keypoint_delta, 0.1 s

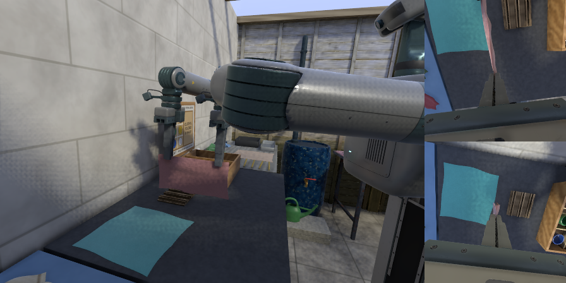R -143 194 711, -5 100 1, 29 0 96, 2. L 30 194 659, -4 100 1, 30 0 96, 2. Base. Camera 409, 1 19 98, 100 -4 0

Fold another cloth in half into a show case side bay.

R479490532497500504495500495 L479490532495500495498500504 B500500500
